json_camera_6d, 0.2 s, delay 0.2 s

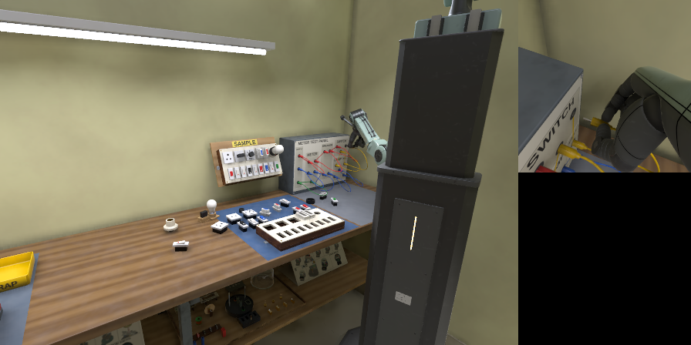R 573 -148 1735, -22 80 56, 84 -14 53, 0, tips 23 42 129, 25 66 131, 8 54 78, -13 51 69. Base. Camera 551, 0 -96 -26
{"arm": {"position": [0.573, -0.148, 1.735], "rotation": [-0.499, -0.587, 0.637, 0.838, -0.140, 0.527], "gripper": 0.000, "thumb": [0.023, 0.042, 0.129], "index": [0.025, 0.066, 0.131], "middle": [0.008, 0.054, 0.078], "ring": [-0.013, 0.051, 0.069]}, "base": [0.000, 0.000, 0.000]}

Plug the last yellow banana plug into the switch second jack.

{"arm": {"position": [0.572, -0.149, 1.737], "rotation": [-0.489, -0.585, 0.647, 0.847, -0.143, 0.511], "gripper": 0.000, "thumb": [0.024, 0.046, 0.127], "index": [0.025, 0.063, 0.129], "middle": [0.008, 0.054, 0.078], "ring": [-0.013, 0.051, 0.069]}, "base": [0.000, 0.000, 0.000]}
